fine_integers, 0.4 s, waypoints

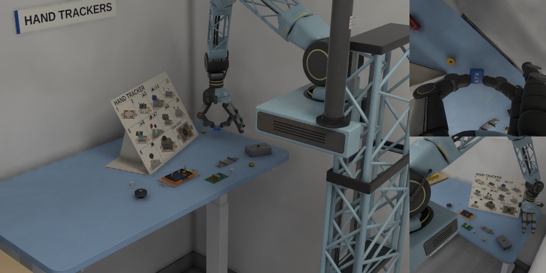R 700 -255 892, -3 -2 -100, -83 -56 4, 22, tips 0 -26 158, 30 102 173, 0 19 160, -30 99 174. Base. Camera -758 1565 1791, 60 -71 -38, -77 -64 0
70005,-25470,89189,27498,-14549,-346,2194,0,-2586,15817,3034,10159,17346,0,1938,16025,-3034,9929,17441,0,0,0

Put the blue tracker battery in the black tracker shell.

69913,-25191,89876,27467,-14536,-225,708,0,-1987,15519,3034,9759,17546,0,1043,15614,-3034,9414,17625,0,0,0
